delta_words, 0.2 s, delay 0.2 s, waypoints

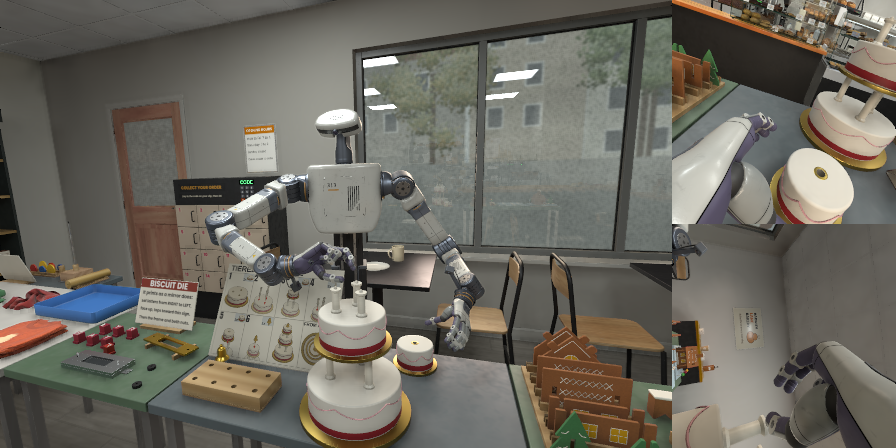R 13 265 855, 70 23 -68, 64 -63 44, 29, tips 15 25 124, 24 68 125, 7 69 125, -10 40 66, -22 39 60. L 278 500 968, -80 57 -16, -13 9 99, 96, tips 15 28 114, 21 -121 114, 4 -122 116, -12 -123 111, -28 -116 93. Base. Camera 588, -1 16 99, 100 4 0

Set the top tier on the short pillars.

R open 1t499499500i500500500m500500500r500500500l500500500 L left 7 down 6 near 1 tipaway 0t500500500i500500500m500500500r500499500l499498497 B500500500
